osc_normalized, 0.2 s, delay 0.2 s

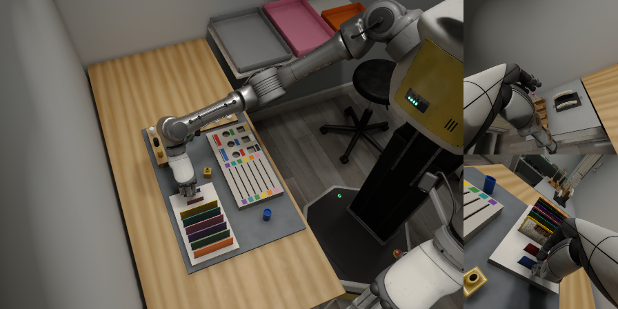R 671 -370 63, 2 9 -100, 29 95 10, 3, tips 16 37 134, 17 65 135, 7 47 80, -11 43 71. L 648 223 557, 0 0 -100, -100 0 0, 104, tips 9 10 133, 25 -112 135, 7 -113 135, -11 -113 131. Base. Camera 920 198 1156, -34 -46 -82, -81 59 0

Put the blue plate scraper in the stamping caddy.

[0.001, -0.003, -0.003, 0.000, 0.000, 0.000, 0.94, 0.000, 0.000, 0.000, 0.000, 0.000, 0.000, 0.000, 0.000, 0.000, 0.000, 0.000, 0.000, 0.001, 0.002, -0.001, 0.000, 0.000, 0.000, -1.00, 0.000, 0.000, 0.000, 0.000, 0.000, 0.000, 0.000, 0.000, 0.000, 0.000, 0.000, 0.000, 0.000, 0.000, 0.000]
